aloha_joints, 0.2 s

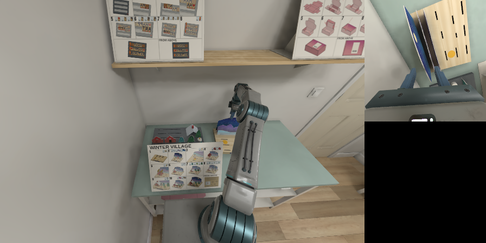R joints 28 62 13 46 -12 72 -90, 708 -270 205, 2 -1 -100, -95 31 -2, 48. Torso joints 593. Base. Head -3 43. Camera 6 146 810, 73 -4 -68, -5 -100 0
[0.482, 1.075, 0.230, 0.801, -0.210, 1.258, -1.564, 0.44, 0.593, 0.000, 0.000, 0.000, -0.049, 0.751]

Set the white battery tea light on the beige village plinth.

[0.417, 0.983, 0.200, 0.969, -0.184, 1.189, -1.194, 0.44, 0.593, 0.000, 0.000, 0.000, -0.048, 0.751]
